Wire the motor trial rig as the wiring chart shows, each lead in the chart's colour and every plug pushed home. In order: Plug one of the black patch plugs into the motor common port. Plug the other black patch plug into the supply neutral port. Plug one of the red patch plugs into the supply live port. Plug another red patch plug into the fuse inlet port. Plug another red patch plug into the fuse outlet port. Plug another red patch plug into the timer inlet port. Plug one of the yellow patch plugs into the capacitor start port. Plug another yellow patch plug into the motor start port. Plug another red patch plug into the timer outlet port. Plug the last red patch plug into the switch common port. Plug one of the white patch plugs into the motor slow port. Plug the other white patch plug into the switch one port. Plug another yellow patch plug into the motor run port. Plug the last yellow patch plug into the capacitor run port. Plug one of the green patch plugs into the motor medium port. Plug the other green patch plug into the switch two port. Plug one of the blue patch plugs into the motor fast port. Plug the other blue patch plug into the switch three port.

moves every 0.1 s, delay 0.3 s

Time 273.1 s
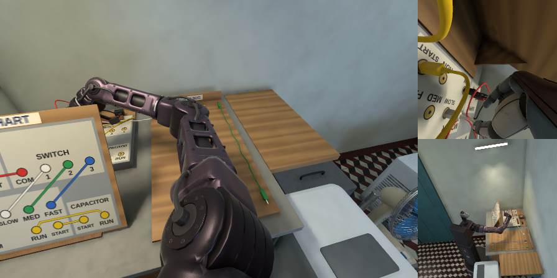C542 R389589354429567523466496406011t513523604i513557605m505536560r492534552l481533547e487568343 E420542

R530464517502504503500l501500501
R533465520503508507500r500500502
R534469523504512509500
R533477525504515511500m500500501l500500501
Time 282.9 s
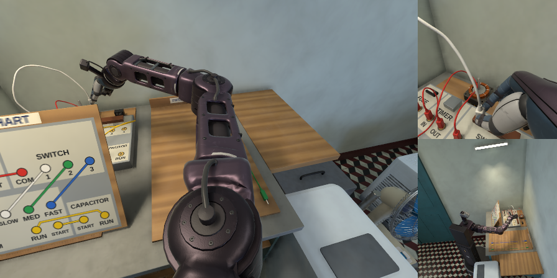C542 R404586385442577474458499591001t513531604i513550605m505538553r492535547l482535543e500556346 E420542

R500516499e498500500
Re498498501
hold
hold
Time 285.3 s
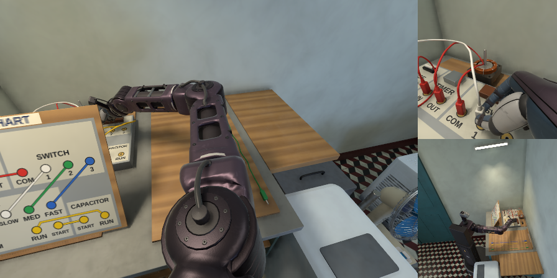C542 R401604382441577474458499591001t513531604i513550605m505538553r492535547l482535543e497559346 E420542

R500508499i506473486
R500508499t504527487
R500510498
R499511498
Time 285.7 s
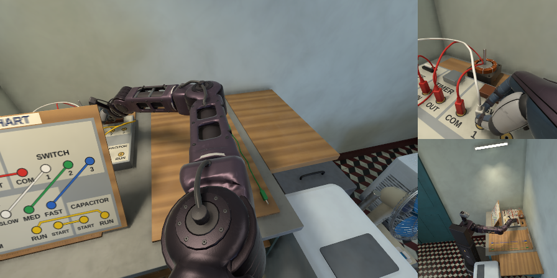C542 R401605382441577474458499591000t514531604i514549605m505538553r492536547l482535543e497559345 E420542

R499513498
R498512498
Rt501527486
R498510498
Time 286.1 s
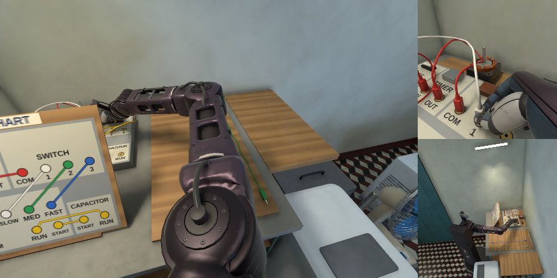C542 R401607383441577474458498591000t515531604i513549605m505538553r492536547l482535543e496560346 E420542

hold
hold
R499504499500500499500t499514495i502486495
R500499499500500500500t500500501i500499500
R500498498t500498500i500502500
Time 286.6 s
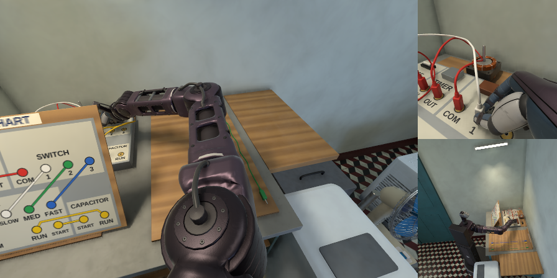C542 R400607383440576475458498591000t516531604i513549605m505538553r492536547l482535543e496560346 E420542

R501498498t501497500i500504500
R505492500t500494499i500506500m500500502r500500501l500500501
R511484503t498493500i500506500m500498504r500497503l501498502
R515472503t497495500i499503500m500499506r500498505l500498504
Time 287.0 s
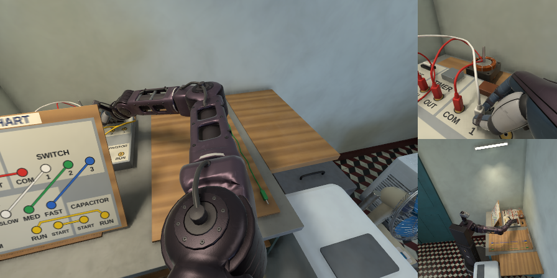C542 R401607382440576475458498591004t516529605i513552605m505538553r492536547l482535543e498560345 E420542

R518464503m500500503r500499503l500499503
R523461504m500500502r500500502l500501504
R529464506501499500500t499500500i500499500m500500502r500500502l501500504
R533476507504497498500m500500502
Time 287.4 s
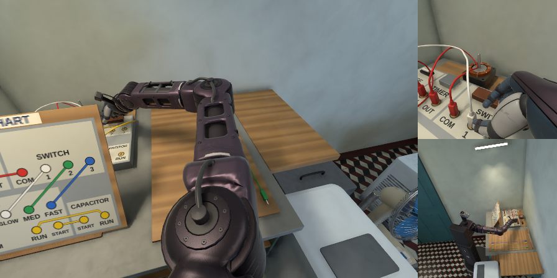C542 R407597384440576475459498591011t514523604i513557605m505536558r492534551l482533546e504557345 E420542

R535488508508494496500m500500502
R536495510512492494500m500500502r500500502e525497496
R538498510515491493500e526499495
R538499509516490492500m500500502
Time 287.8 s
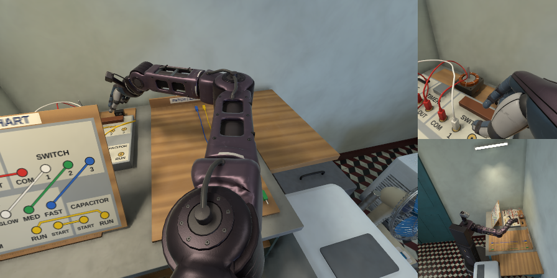C542 R420587387443579477455494589011t513522604i513557605m505536559r492534553l482533550e515553344 E420542

R537501509515490492500r500500501
R534503508515490492500
R532504508515490492500m500501501
R531505508516490492500
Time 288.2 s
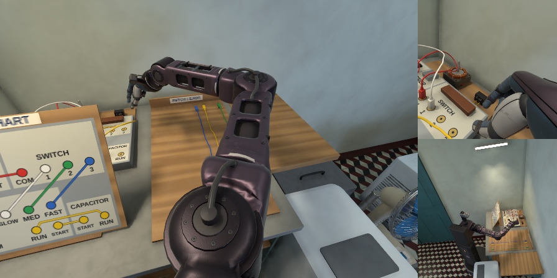C542 R436587392454588488442481579011t513522604i513556605m505536561r492534555l482533550e525552341 E420542

R530506508516490492500
R529507507516490492500
R528508507515490492500
R528509508515490492500
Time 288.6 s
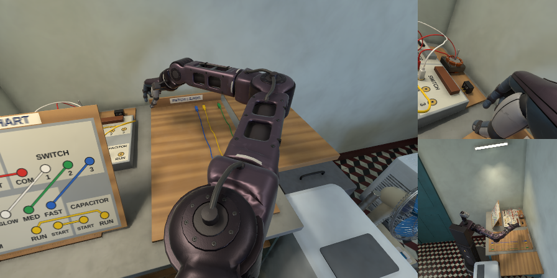C542 R449589396465594503430472565011t513522604i513556605m505537562r492534555l482533550e533552338 E420542

R527509508515491493500
R526510508516490493500
R526511508516490492500
R526511508516490492500
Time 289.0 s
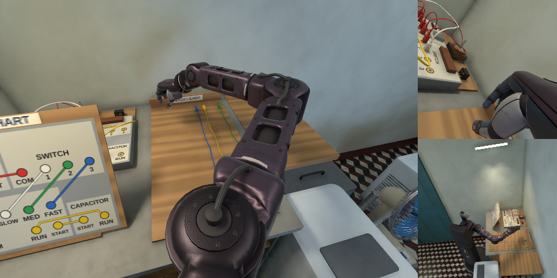C542 R461593400473594519419467548011t513522604i513556605m505537562r492534555l482533550e539554335 E420542

R526511508515490492500
R526510509515490492500
R525510509515490492500
R524510510516490492500
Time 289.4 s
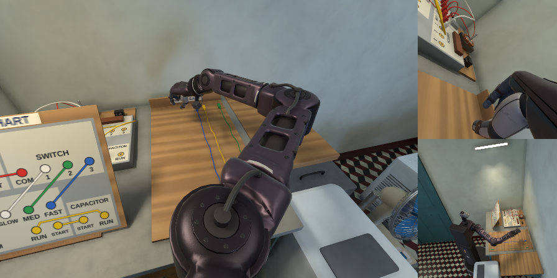C542 R472597405479591536410468529011t513522604i513556605m505537562r492534555l482533550e544559332 E420542

R524510510516490492500
R523509510515489492500
R523508510515489492500
R521506511516490492500
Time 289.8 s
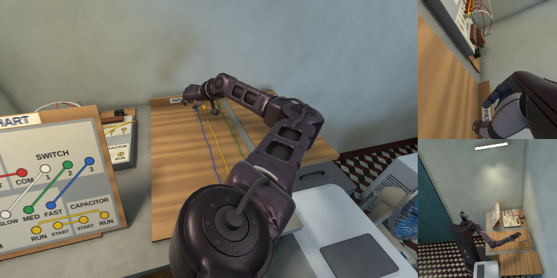C542 R482601410482583553404474509011t513522604i513556605m505537562r492534555l482533550e546567329 E420542

R520504511516490492500
R519502511515489492500
R516500511515489492500
R511501511515490493500
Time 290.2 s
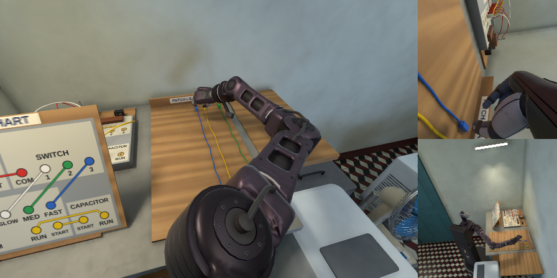C542 R492604415482572567402484490011t513522604i513556605m505537562r492534555l482533550e546574328 E420542

R507502509513491494500
R503501505508494496500
hold
hold
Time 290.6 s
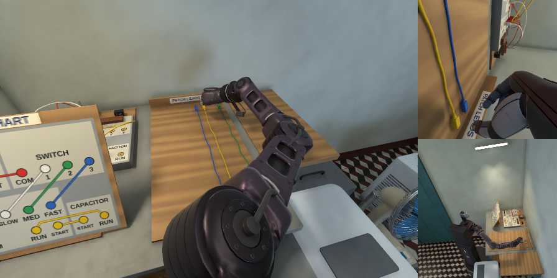C542 R497604420477559577404497473011t513522604i513556605m505537562r492534555l482533550e543577329 E420542

hold
hold
R499500499
R498500500
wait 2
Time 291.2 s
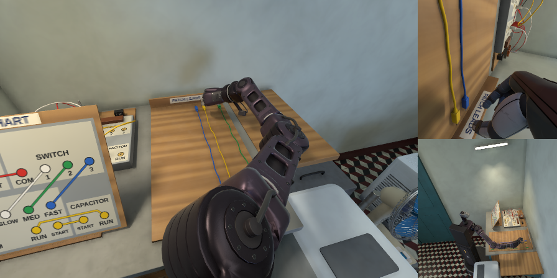C542 R497604420476558578404500471011t513522604i513556605m505537562r492534555l482533550e542577329 E420542

hold
R494508508501503500500
R489517518501506500500
R487523520500507499500
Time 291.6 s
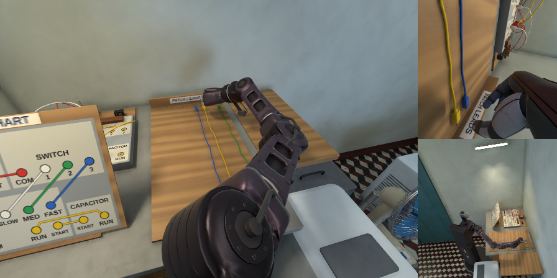C542 R497604421476558578404500471011t513522604i513556605m505537562r492534555l482533550e542577330 E420542

R489523515500507499500
R494518508
R497511503
R499506500
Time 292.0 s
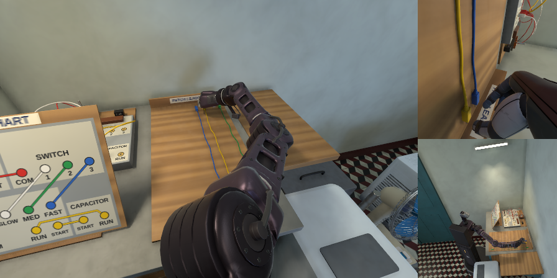C542 R494613428484557580402500480011t513522604i513556605m505537562r492534555l482533550e533579334 E420542

hold
hold
R499502499
hold
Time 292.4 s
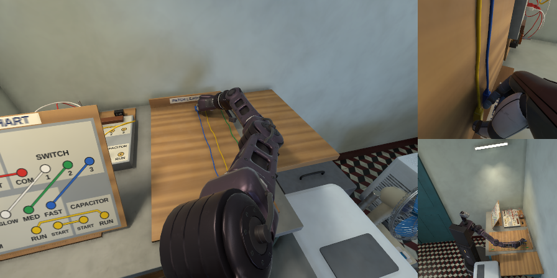C542 R493616430485557581402500481011t513522604i512556605m505537562r492534555l482533550e530581335 E420542

Rt500505500i501496500
hold
Ri501496500
Rt500504500i500496500
Rt500504500i500496500
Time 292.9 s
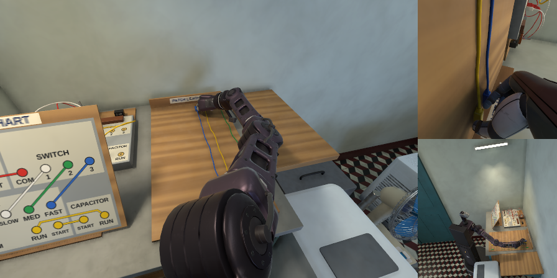C542 R493616430485557581402500481008t513524604i513554605m505537562r492534555l482533550e530581335 E420542

Rt500504500i500496500
Rt500502499i500498499
Rt500508497i501492497m500500498r500500499l500500499
Rt501513495i502487495m500500497r500500497l500500498
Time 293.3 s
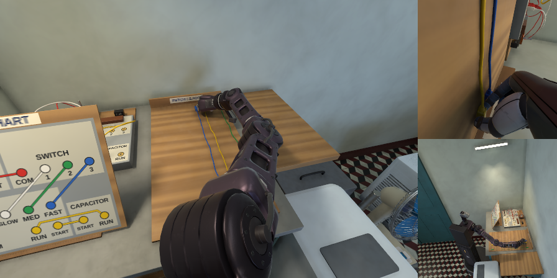C542 R493616429485557581402500481003t513528605i513551606m505537562r492534555l482533550e530581335 E420542

Rt501515495i502486495
Rm500500497l500500498
Rm500500497r500500498l501500498
Rr500500498
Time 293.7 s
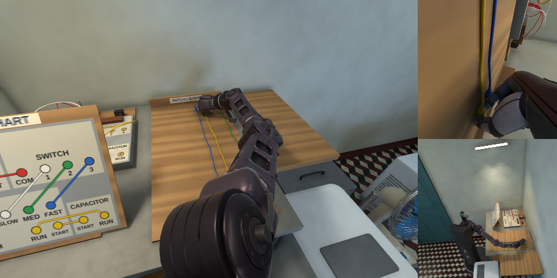C542 R493616429485557581402500481001t513530604i513549605m505537560r492534553l482533549e530581335 E420542

Rm500500497r499500498l500500498
hold
Rm500500498r500500498l500500498
Rm500500498r500501498
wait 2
R499499498m500501498r500501499l500501499
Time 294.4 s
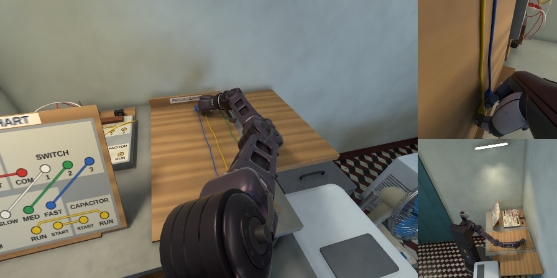C542 R493616429485557581402500481001t513530604i513549605m506537554r492534549l482533544e530581335 E420542

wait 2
R500493498
R500486497
R500476493497500503500r499501499l500501499
R500468487494499506500
R500459480491498508500
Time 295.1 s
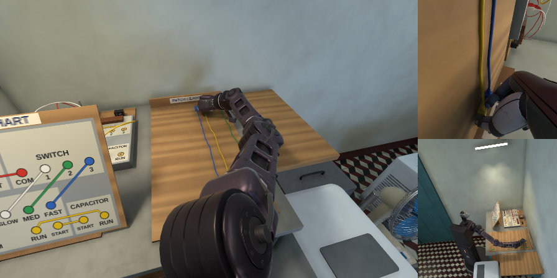C542 R493615429485557581402500481001t513530604i513549605m506538553r492535548l482534544e532580334 E420542

R499455473488497510500
R496458465486496511500
R492463458486495512500
R490468453485494511500
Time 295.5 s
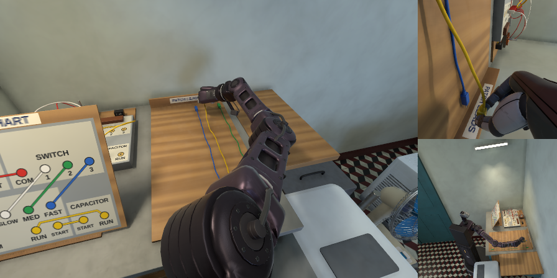C542 R493601423478563574403490480001t513530604i513549605m506538553r491536547l482535543e540575332 E420542

R488471452484494510500e521494485
R486473451484493509500e518493487
R482475452483493508500
R475478455483492506500
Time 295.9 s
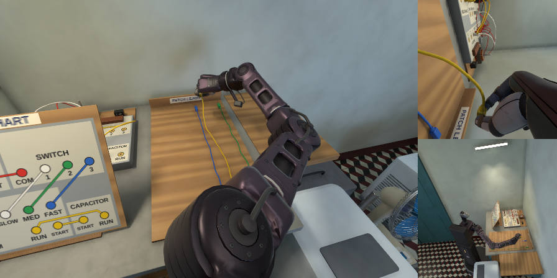C542 R490587406464572559407471478001t513530604i513549605m506538553r491536547l482535543e549572325 E420542

R467482458483492505500
R460485461483492503500
R457486464484492502500
R455487465484492500500
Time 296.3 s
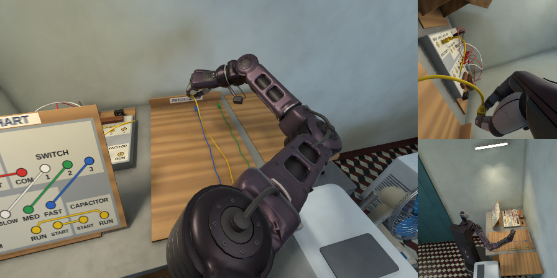C542 R481577387452580537412457477001t513530604i513549605m506538553r491536547l482535543e553569323 E420542

R454488465484492498500
R453489467485493496500
R452490469485494494500
R449494473485494492500
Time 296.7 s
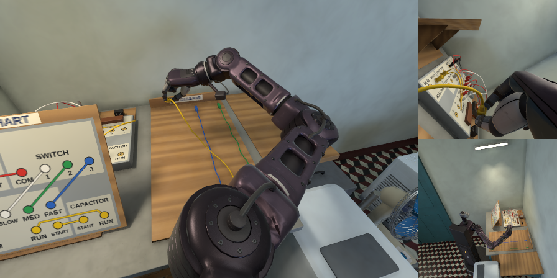C542 R464572371448585513415451479001t513530604i513549605m506538553r491536547l482535543e549564328 E420542

R445499478485495491500
R443505484486496490500
R442508489486497489500
R442510491487498488500t503513495
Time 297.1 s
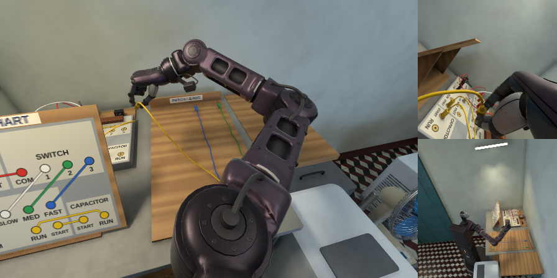C542 R445569359457590490412455481001t512530604i513549605m506538553r491536547l482535543e535557338 E420542

R442512492488499487500
R443516492488500486500
R446521493488501485500
R453530493489502485500
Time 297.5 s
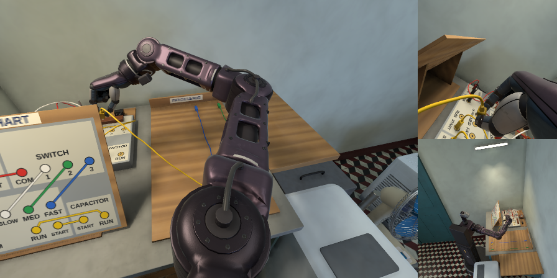C542 R422573354473591470407467485001t513530604i513549605m506538553r491536547l482535543e510554345 E420542

R461536492491503486500
R470538493493503488500
R477535494494503490500
R483530495496502493500e470506490
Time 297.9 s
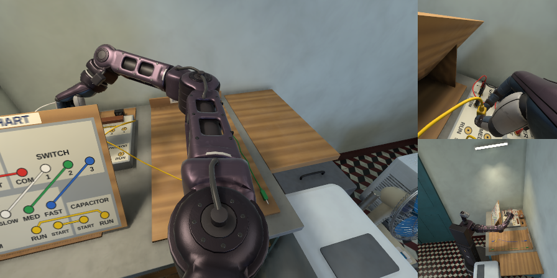C542 R402583351491589454402486490001t513530604i513549605m506538553r491536547l482535543e485555344 E420542

R488523495e480506493
R493513497
hold
hold
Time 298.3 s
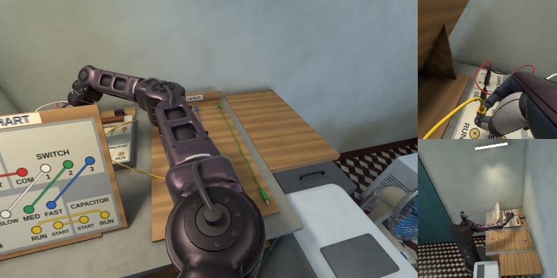C542 R393597348501585447400498494001t513530604i513549605m506538553r491536547l482535543e472558340 E420542

hold
hold
hold
R502498500
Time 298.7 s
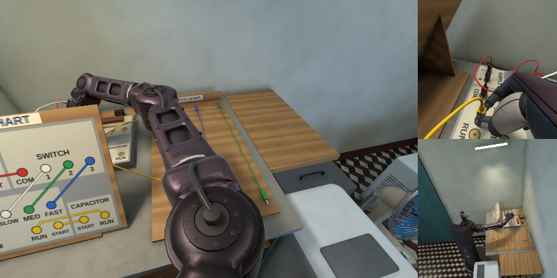C542 R392599348501585448400498494001t514530604i513549605m506538553r491536547l482535543e471559340 E420542

hold
hold
hold
R501499498500500499500
hold
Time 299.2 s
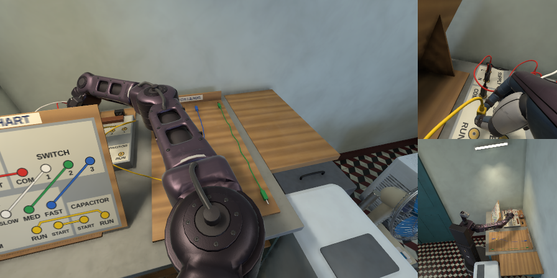C542 R392599348501585448400498494001t514530604i513549605m506538553r491536547l482535543e471559340 E420542

Rt501513495
hold
hold
hold
hold
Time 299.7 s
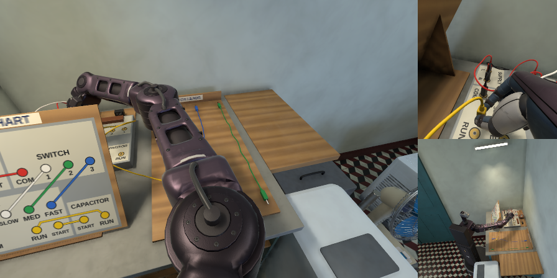C542 R393599348502585448400498494001t513530604i513549605m506538553r491536547l482535543e471559340 E420542

hold
R504504498
R507508496
R506508496
R503505498
